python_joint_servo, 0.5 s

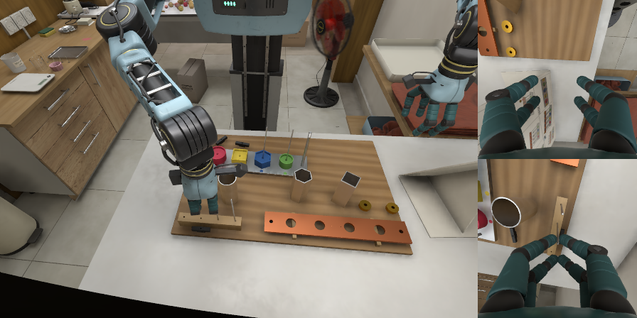R joints 75 4 -85 49 76 -86 30, 562 -38 140, -4 -4 -100, 96 26 -5, 2, tips 19 -8 131, 19 10 131, -19 8 131, -19 -6 132. L joints 90 112 -101 126 -97 81 -159, 294 452 195, 0 0 -100, -100 -10 0, 55, tips 18 36 130, 19 -36 131, -19 -36 131, -19 36 131. Torso joints 784. Base. Camera 816 97 608, -63 -14 -76, -16 99 -4
right.servo_j([1.307, 0.067, -1.476, 0.854, 1.322, -1.505, 0.521])
right.gripper.move(0.002)
right.move_thumb(0.019, -0.008, 0.131)
right.move_index(0.019, 0.010, 0.131)
right.move_middle(-0.019, 0.008, 0.131)
right.move_ring(-0.019, -0.006, 0.132)
left.servo_j([1.569, 1.948, -1.764, 2.205, -1.689, 1.412, -2.777])
left.gripper.move(0.055)
left.move_thumb(0.018, 0.036, 0.130)
left.move_index(0.019, -0.036, 0.131)
left.move_middle(-0.019, -0.036, 0.131)
left.move_ring(-0.019, 0.036, 0.131)
torso.move(0.784)
base.move(0.000, 0.000, 0.000)

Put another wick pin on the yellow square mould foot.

right.servo_j([1.312, 0.159, -1.457, 1.017, 1.315, -1.498, 0.584])
right.gripper.move(0.000)
right.move_thumb(0.019, -0.006, 0.130)
right.move_index(0.019, 0.007, 0.130)
right.move_middle(-0.019, 0.006, 0.130)
right.move_ring(-0.019, -0.003, 0.131)
left.servo_j([1.569, 1.948, -1.765, 2.203, -1.688, 1.411, -2.779])
left.gripper.move(0.056)
